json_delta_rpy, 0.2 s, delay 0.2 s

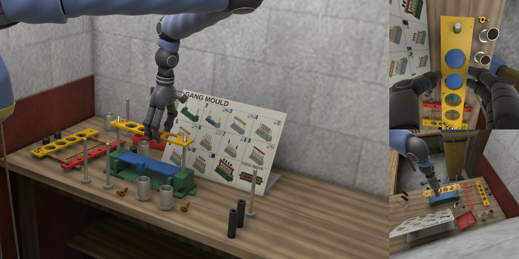R 641 -282 196, -1 4 -100, -99 -10 0, 52, tips 0 -37 176, 15 37 178, -15 37 178. Base. Camera -565 -1238 860, 76 52 -39, 58 -81 6

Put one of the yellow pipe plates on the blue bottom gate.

{"arm": {"position": {"x": 0.0, "y": 0.2, "z": -23.8}, "grip": 0.24}}
